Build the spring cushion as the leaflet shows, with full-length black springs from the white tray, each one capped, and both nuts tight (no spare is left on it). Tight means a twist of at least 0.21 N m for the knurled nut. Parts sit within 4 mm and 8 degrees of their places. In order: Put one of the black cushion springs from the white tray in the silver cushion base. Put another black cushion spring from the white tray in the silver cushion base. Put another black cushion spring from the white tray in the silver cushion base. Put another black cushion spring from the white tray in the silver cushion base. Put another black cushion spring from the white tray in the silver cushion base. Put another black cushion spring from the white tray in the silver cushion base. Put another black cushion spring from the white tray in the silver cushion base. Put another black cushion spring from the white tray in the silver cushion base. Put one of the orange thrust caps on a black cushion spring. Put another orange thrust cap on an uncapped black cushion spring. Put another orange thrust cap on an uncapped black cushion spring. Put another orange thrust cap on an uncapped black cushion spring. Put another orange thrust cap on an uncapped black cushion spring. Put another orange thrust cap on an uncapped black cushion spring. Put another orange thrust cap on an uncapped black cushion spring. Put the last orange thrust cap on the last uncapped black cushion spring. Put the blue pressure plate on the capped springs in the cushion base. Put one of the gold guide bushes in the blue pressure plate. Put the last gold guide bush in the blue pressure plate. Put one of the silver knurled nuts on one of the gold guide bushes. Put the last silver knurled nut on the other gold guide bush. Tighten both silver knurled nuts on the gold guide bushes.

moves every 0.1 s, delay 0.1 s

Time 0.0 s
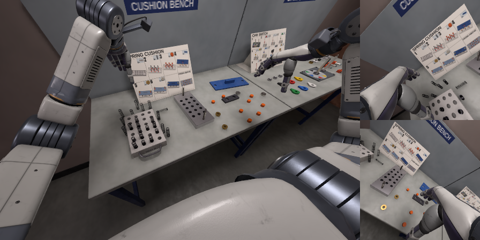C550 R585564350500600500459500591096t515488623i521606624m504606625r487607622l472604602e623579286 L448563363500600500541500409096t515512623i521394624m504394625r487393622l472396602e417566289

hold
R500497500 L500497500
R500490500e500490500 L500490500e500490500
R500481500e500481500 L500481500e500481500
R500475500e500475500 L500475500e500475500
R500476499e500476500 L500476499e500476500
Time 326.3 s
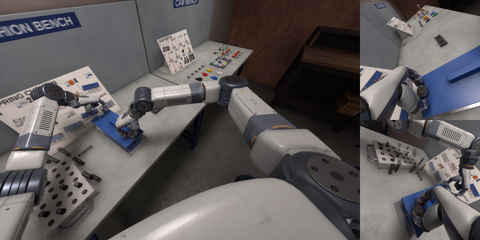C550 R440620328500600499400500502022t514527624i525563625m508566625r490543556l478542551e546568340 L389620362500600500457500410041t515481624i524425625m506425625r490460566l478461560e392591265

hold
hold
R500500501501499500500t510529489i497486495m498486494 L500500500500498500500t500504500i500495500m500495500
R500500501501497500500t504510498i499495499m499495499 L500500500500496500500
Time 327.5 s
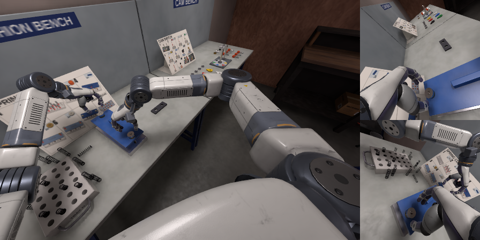C550 R441605329500600500400500502051t515514624i524580626m507580626r490541562l478539556e547560341 L388604360500600500461500408050t515486624i524420625m506420625r490460566l478461560e389586265

R522463516500510500500r500500502 L484467465499502500500
R525472518500511500500r500500502l501500502 L484476464
R523482517500510499500r500500502 L486484468499502499500
R518488515500509499500r500500502l501500502 L489490475
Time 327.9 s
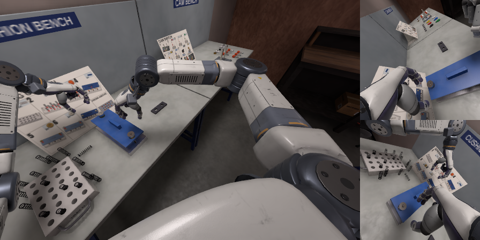C550 R450593336500600500401500515050t515514624i524579626m507579626r490541564l479539558e556554341 L383593348500600500459500409050t515486624i524420625m506420625r490460566l478461560e382585258

R510494509r500500502 L494495486
R504498504500502500500r500499501l500500501
hold
L499500500
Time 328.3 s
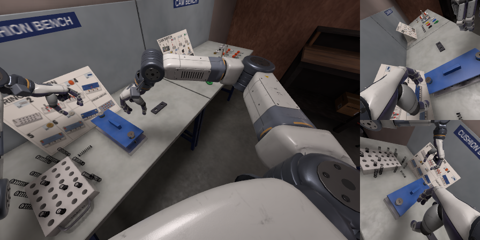C550 R453592338500600500402500520050t515514624i524579626m507579626r490540566l479539560e559553340 L381592344500600500459500409050t515486624i524420625m506420625r490460566l478461560e381585255

hold
hold
L500500500
hold
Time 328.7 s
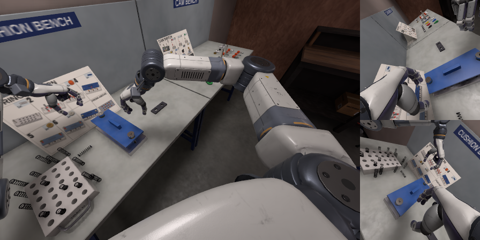C550 R453592338500600500402500520050t515514624i524579626m507579626r490540566l479539560e558553340 L381592344500600499458500409050t515486624i524420625m506420625r490460566l478461560e381585255

hold
hold
hold
hold
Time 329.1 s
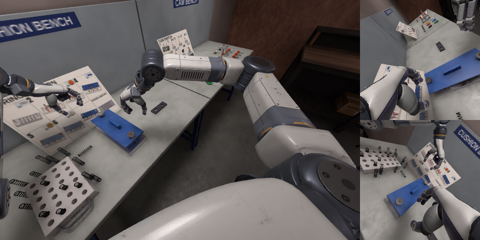C550 R453592338500600500402500520050t515514624i524579626m507579626r490540566l479539560e558553340 L381592344500600499459500409050t515486624i524420625m506420625r490460566l478461560e381585255

done
